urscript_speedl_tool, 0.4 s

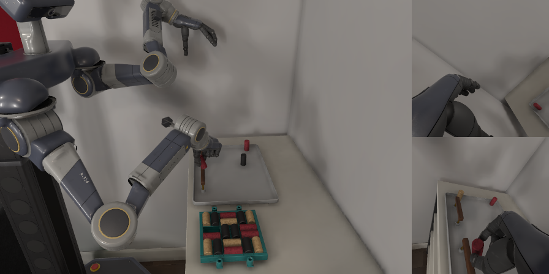R -24 506 831, -11 97 21, 54 -11 83, 9, tips 15 29 124, 15 62 126, 7 45 65, -10 42 58, -22 41 52. L -27 184 1131, 31 95 10, -95 30 8, 96, tips 15 12 123, 21 -106 124, 4 -106 125, -13 -107 122, -28 -104 102. Base. Camera 1471, -1 45 89, 100 2 0

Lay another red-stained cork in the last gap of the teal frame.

speedl(in_tool([-0.116, -0.164, -0.042, -0.10, -0.95, -0.56]), a=5) # right
rq_move(255) # right
set_thumb([0.000, 0.000, 0.000]) # right
set_index([0.000, 0.000, 0.000]) # right
set_middle([0.000, 0.000, 0.000]) # right
set_ring([0.000, 0.000, 0.000]) # right
set_little([0.000, 0.000, 0.000]) # right
speedl(in_tool([0.001, 0.000, 0.000, 0.00, 0.00, 0.00]), a=5) # left
rq_move(0) # left
set_thumb([0.000, 0.000, 0.000]) # left
set_index([0.000, 0.000, 0.000]) # left
set_middle([0.000, 0.000, 0.000]) # left
set_ring([0.000, 0.000, 0.000]) # left
set_little([0.000, 0.000, 0.000]) # left
set_base([0.000, 0.000, 0.000])
